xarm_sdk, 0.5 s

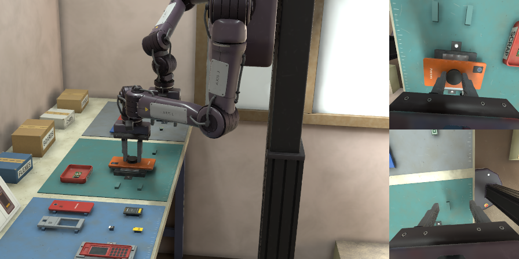R 299 -181 101, 0 0 -100, -100 -1 0, 70. L 372 11 42, 1 0 -100, 100 1 1, 34. Base. Camera 18 1641 775, 9 -93 -36, -99 -10 3
right.set_servo_cartesian([298.9, -180.7, 101.1, 179.9, -0.1, -89.5])
right.set_gripper_position(542)
left.set_servo_cartesian([372.2, 11.0, 41.8, 179.5, -0.3, 90.7])
left.set_gripper_position(267)
base.move(0.0, 0.0, 0.0)

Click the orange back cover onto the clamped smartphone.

right.set_servo_cartesian([300.2, -181.0, 101.3, 179.9, -0.1, -89.5])
left.set_servo_cartesian([371.4, 11.4, 44.1, 179.8, -0.4, 90.7])
left.set_gripper_position(0)
base.move(0.2, -0.1, 0.0)
